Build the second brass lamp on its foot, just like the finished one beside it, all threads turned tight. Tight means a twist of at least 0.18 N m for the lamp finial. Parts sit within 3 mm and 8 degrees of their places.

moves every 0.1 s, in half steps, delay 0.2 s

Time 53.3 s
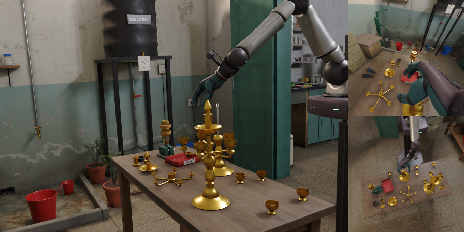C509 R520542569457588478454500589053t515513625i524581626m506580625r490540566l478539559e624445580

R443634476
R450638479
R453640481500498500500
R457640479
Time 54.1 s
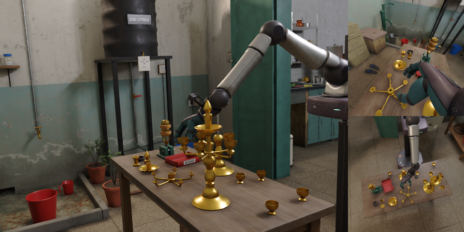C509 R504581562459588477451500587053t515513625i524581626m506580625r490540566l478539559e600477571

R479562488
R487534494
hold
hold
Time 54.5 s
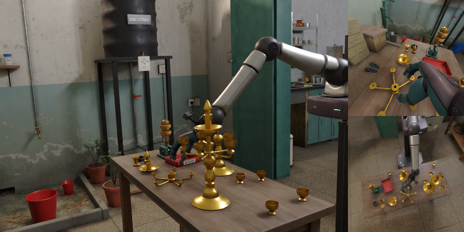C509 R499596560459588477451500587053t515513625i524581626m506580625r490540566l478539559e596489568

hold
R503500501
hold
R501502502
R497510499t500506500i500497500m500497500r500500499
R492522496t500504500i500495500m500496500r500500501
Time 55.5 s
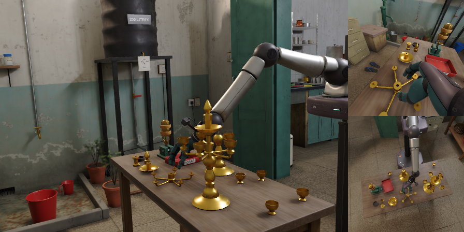C509 R498600559459588477451500587044t515518625i524577626m506576625r490540566l478539559e594495568

R487534492t500504499m500498499r500500499
R489528493500500500500t500499500i500499500m500499500r500500501
R492518496t500506499i499496499m500497499r500500499l500500499
Rt499499501i500500499m500500501r500500501l501500500
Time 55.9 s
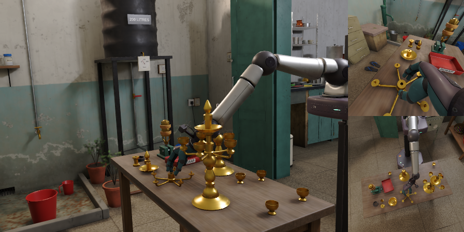C509 R495606557459588477451500587035t516522624i524572626m506572625r490540566l479539559e593502567

Ri500501500
Rt500503501i500497501m500496501l500500501
Ri500491501
Rt500507500i500495500m500494500
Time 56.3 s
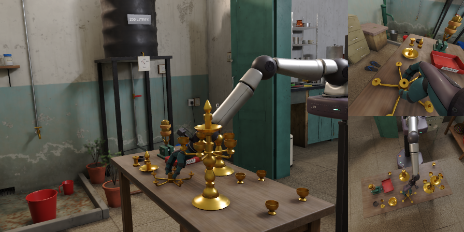C509 R494608557459588477451500587035t515522625i524572625m506572626r490540566l479539559e593504567

Rt500502499i500497499m500497499
Rt500508497i499496498m500496498r500500499l500500499
Rt501515496i499493498m500494497r500500497l501500497
Rt502519495i499491498m500492497
Rr500500497l501500497
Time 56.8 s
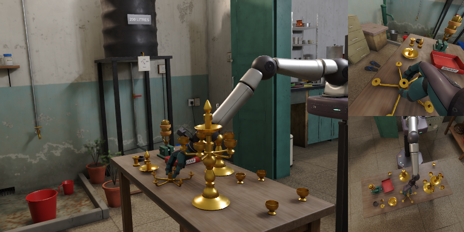C509 R494608557459588477451500587025t515526624i524566625m506567625r490540566l478539559e593504567

Rr500500497
Rm499492497r500500497l500500498
Rr500500497l500500498
hold
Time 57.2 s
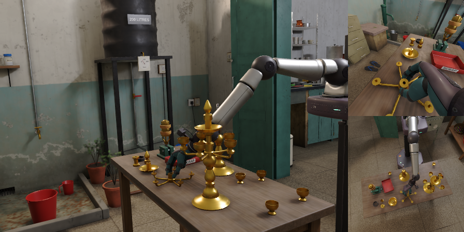C509 R494608557459588477451500587023t515528624i524565625m507567625r490540561l479539556e593504567

Rr500500497l500501498
R503496501
R503480501
R505460502500502500500r499501499l500501498
R516424509500504500500
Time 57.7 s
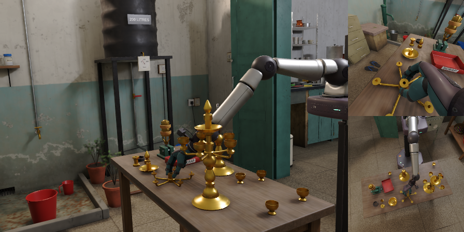C509 R494608557459588477451500587023t515528624i524565626m506567625r491540558l479540553e593504567

R530392519500508500500
R549370530500510500500r500501499l500501499e531368510
R564364537500514500500e542360511
R572362536500514500500e551362512
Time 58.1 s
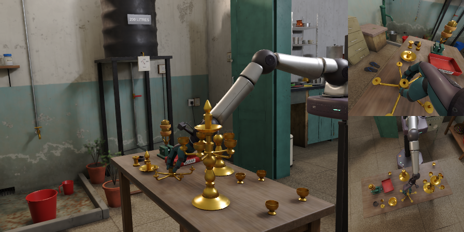C509 R496598558458588478453500589023t515528624i524565626m506567625r490541557l478541551e595491569

R575362533500514500500r500502499e559368517
R571358526499512498500e565376522
R567356523499512498500
R564354518499510498500
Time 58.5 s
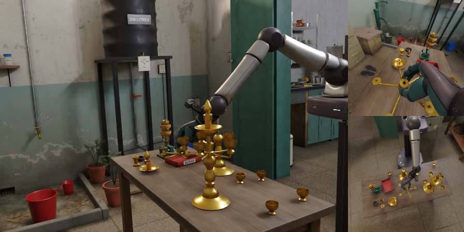C509 R508574564456588482461500592023t515528624i524565626m506567625r490543556l478542551e604469571

R564354518502510499500
R567356515502508499500
R570358518502508499500
R578364523499508498500
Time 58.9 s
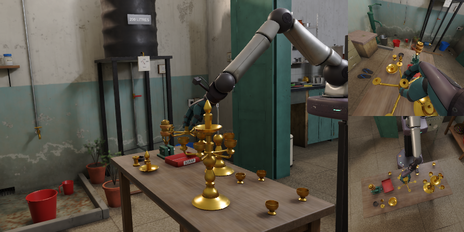C509 R517553567456588484466500594023t515528624i524565626m506567625r490543556l478542551e616453575

R585372531499508498500
R599390541500508500500
R607414551500508500500
R606448554
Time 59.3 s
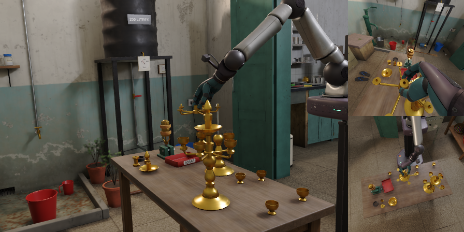C509 R529533571456588486470500595023t515528624i524565626m506567625r490543556l478542551e632439580

R594480552500506500500
R569506539
R545520526
R524518515
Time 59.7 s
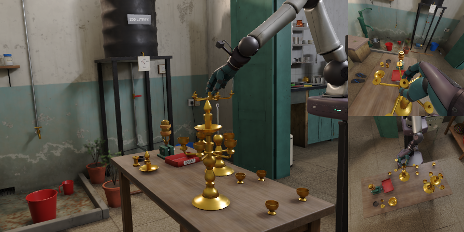C509 R544527578455588487473500596023t515528624i524565626m506567625r490543556l478542551e645432583

hold
R506502504
hold
hold
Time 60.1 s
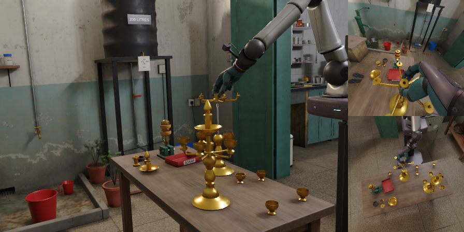C509 R547530580455588488473500596023t515528624i524565626m506567625r490543556l478542551e646432583

hold
R501500502500498500500
R501504502501496502500
R501508502
R501510502
R503512501
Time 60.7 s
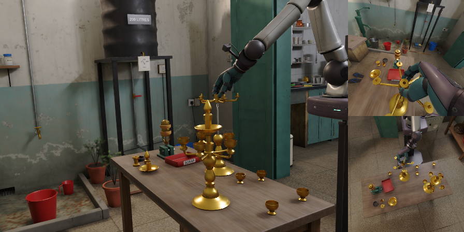C509 R547531580455588487472499596023t515528624i524565626m506567625r490543556l478542551e646432583

R503512501
Ri498491497
R503504501
hold
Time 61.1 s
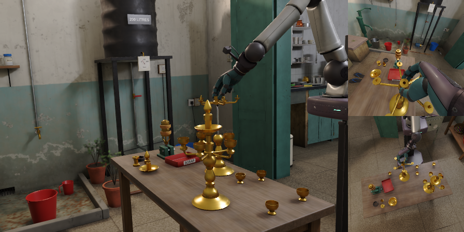C509 R547533580455588487472499596023t515528624i524565626m506567625r490543556l478542551e645433583

hold
hold
R503496501
R503498501
R503508501
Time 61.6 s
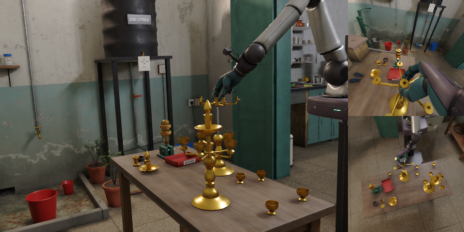C509 R547534580455588487472499596023t515528624i523565625m506566625r490543556l478542551e644433583

R503526501502500499500
R503554501
R503580501
R503602501
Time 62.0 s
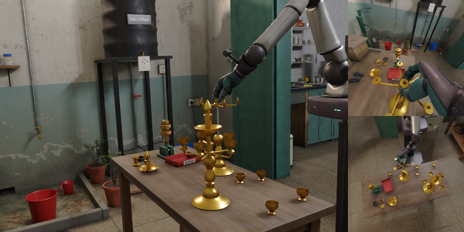C509 R547539580455588488471499596023t515528624i523565625m506566625r490543556l478542551e642434582

R503612501
R503612501
R503604501
R504582501
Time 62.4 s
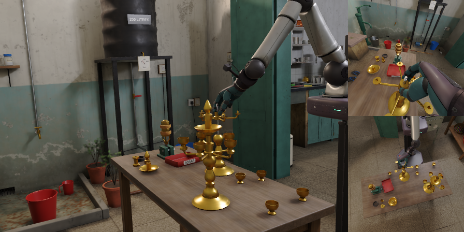C509 R547556580455589488472498596023t515528624i523565625m506566625r490543556l478542551e631440579

R504560501t502513496i499493498m500495498
R503534501t501504499i500498499m500498499
Rt500499500i500501500m500501500
Rt500497500i500503500m500503500
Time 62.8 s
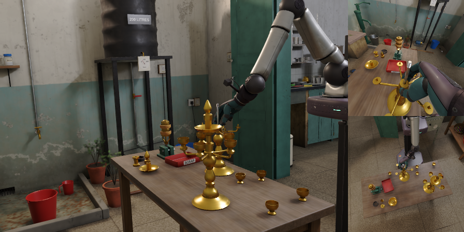C509 R547566580455588488472498596024t515527624i523566625m506567625r490543556l478542551e623446576

Rt500495500i500505500m500505500
Rt500494500i500506500m500506500r500498504l500498504
R503500501t500496500m500503500r500499504l500499503
Rr500498507l501498506
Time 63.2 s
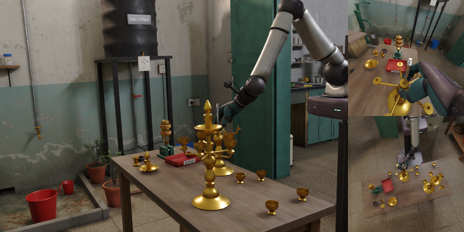C509 R547566580455588488472498596034t515522624i523571625m506572625r490542557l478541552e623446576

Rl500500503
Rr500500503l500500503
Rr500500502l500500502
Rr500500502
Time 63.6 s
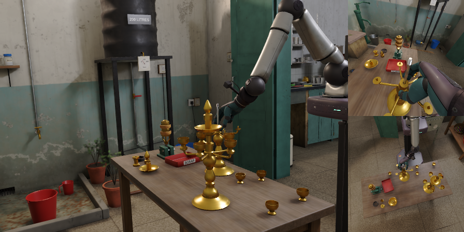C509 R547566580455588488472498596038t515520624i523573625m506573625r490541564l478540557e623446576

hold
Rr500500501l501500501
hold
R503498503l500499501
R515488505500498500500l500499501
R532476506t500499500i500502500m501502500
R561456498500496500500
R584442485499492498500t500496500i500504500m500504500
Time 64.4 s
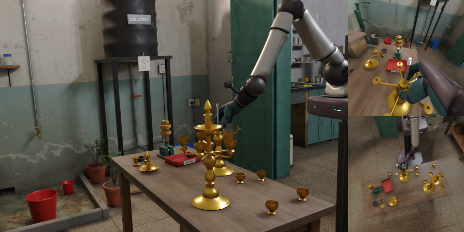C509 R548565580455589488471498596038t515520624i523573625m506573625r490541566l479539560e624445576

R591442464499488498500
R584452443501486496500t500495500i500505500m500505500
R568474427501486496500
R551496416501486496500t500495500i500505500m500505500
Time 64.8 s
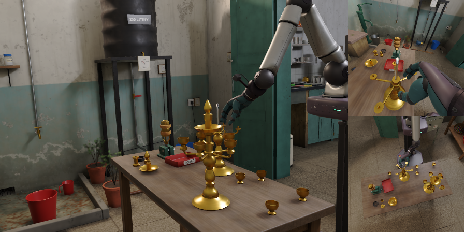C509 R561556576456589485466499594047t515516624i523578625m506578625r490541566l479539560e636437577

R539524412501486496500
R528548410501488496500t500495500i500504500m500504500
R518578413501488496500m500503500
R509602418499486498500t500497500i500503500m500503500
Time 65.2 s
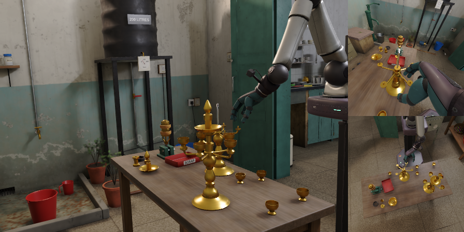C509 R567557564459590483460499592056t515512624i523583625m506582625r490541566l479539560e637437573

R504624433499482498500
R504636450499478498500
R499636466499476498500
R496626478499476498500
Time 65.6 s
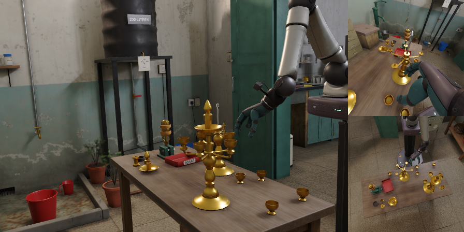C509 R569573552462590481453499588062t514508624i523586625m506586625r490541566l479539560e624448563

R490602484
R490574491498488501500
R494542494498494501500
R497520499
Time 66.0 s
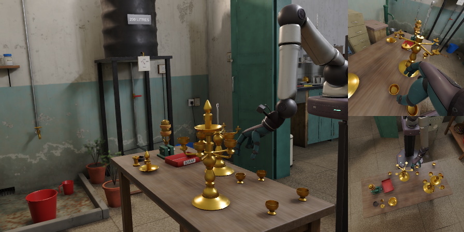C509 R567593547465591476443500582063t514508624i523586625m506586625r490541566l479539560e614462556

hold
hold
hold
R497510499t501502500i500499500m500499500
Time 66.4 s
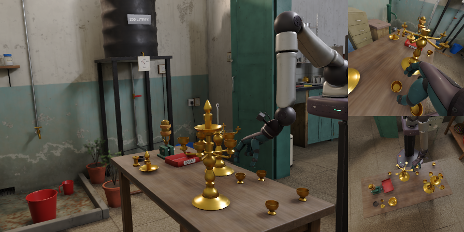C509 R567595547466591475442500581063t514508624i523586625m506586625r490541566l479539560e612464556

R492522494t501503500i500496500m500496500
R487534492t501505500i500498500m500498500l500500499
R486542490t500504500i500496500m500496500l501500500
R483542489t500503500i500498500m500498500
R486542490t500507500i500496500m500496500r500500498l500501498
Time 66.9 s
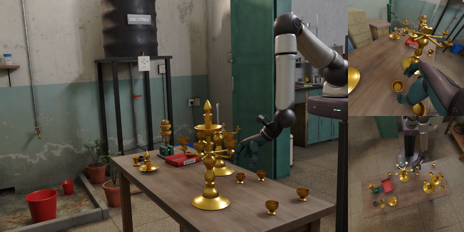C509 R565599546466591475442500581056t515512624i523583625m506583625r490540566l479539559e610469554

R487536492500502500500t500501500i500499500m500499500r500500501l500501500
R489528493t500505500i500497500m500497500r500500499l500500499
R494518496t500501500i500499500m500499500r500500501l500499501
R497510499500500500500t500506500i500497500m500497500r500500499l500499500
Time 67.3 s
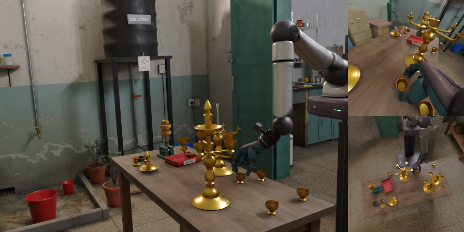C509 R563606544466591476442500582048t515516624i523580625m506580625r490540565l479540559e607475552

Rt500498500i500499500m500499500r500500501l500500501
R501500502t499504500i500495500m500495500
Rt499504500i500495500m500495500
Ri500495500m500495500
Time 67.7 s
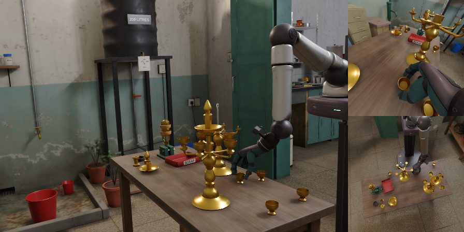C509 R562607544466591476443500582043t515519625i523577625m506577625r490540566l479539559e607476552

Rt500504500i500495500m500495500
Ri500499500m500499500
Rt501507498i500498499m500498499r500500498l500500498
Rt501512497i500496499m500496498r500500497l501500497
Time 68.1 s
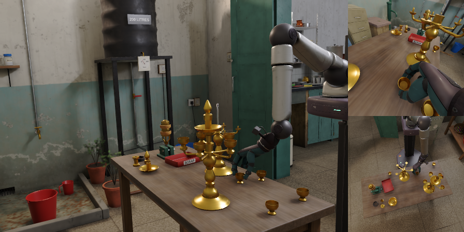C509 R562607544466591476443500582036t515522625i524572626m506572626r490540566l479539560e607476552

hold
Rt501511498i499494499m500494499r500500497l501501497
Rt501510498r500500497
Rr500500497l500500498
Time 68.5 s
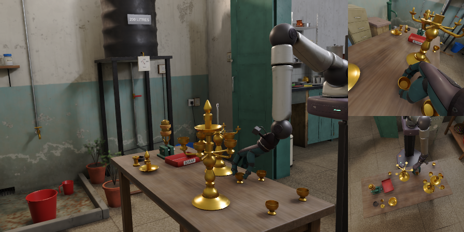C509 R562607544466591476442500582034t515524624i524573625m506572625r490540562l479540556e607476552

Rr500500497l500500498
hold
Rr500501497l500501498
hold
R501496502
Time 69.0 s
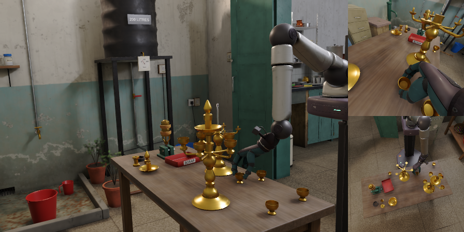C509 R562607544466591476442500582034t515524624i524573625m506572625r491541558l479540553e607476552

R501484502r499501499l500501499
R503464501
R508430504500504500500
R515398505500506500500m500494498r500501499
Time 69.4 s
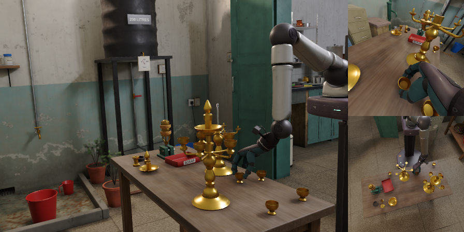C509 R562605544466591476443500582034t515524624i523573625m506572625r490542557l478542551e607474552

R518372509500508500500
R519360512
R514356516500502500500
R507356521
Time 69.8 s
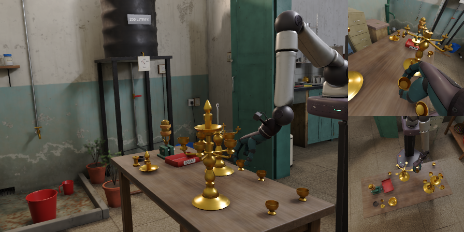C509 R565586545465591477445500584034t515524624i523572625m506572625r490543556l478542551e616459557

R494358530500502500500
R477362538500504500500
R459376546500508500500
R443394554500512500500
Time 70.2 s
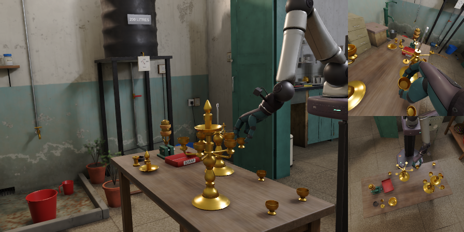C509 R563564549465591478446500584034t515524624i523572625m506572625r490543556l478542551e629443566

R436426554500514500500
R438454552500514500500
R453486540500512500500
R469504528
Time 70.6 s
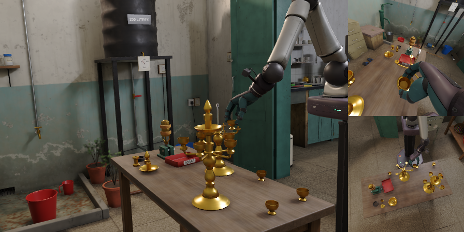C509 R554553557463591480452500588034t515524624i523572625m506572625r490543556l478542551e635438573

R484512514t499510498
hold
hold
hold
